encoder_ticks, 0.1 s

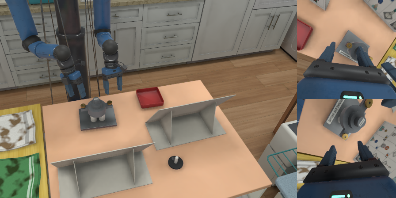R joints -41 6 110 0 -93 72, 429 81 1045, 28 25 -93, 47 81 36, 68. L joints 9 -16 132 0 -94 -155, 397 261 1045, 36 6 -93, 52 -84 15, 68. Torso joints 845. Base. Camera 1490 260 2040, -71 12 -69, 10 99 8
1584,2111,3294,2048,988,2870,68,2146,1863,3545,2047,982,283,68,845,0,0,2048

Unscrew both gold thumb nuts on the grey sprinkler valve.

1580,2113,3292,2045,987,2873,68,2153,1862,3545,2051,983,277,68,845,1,-1,2047
